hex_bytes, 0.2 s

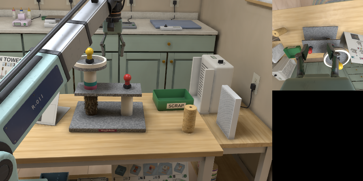R -82 320 1114, 1 100 0, -100 1 -5, 58. Base. Camera 1405, 1 39 92, 100 -3 0

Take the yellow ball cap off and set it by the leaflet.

6089847D57F780480D656800800800
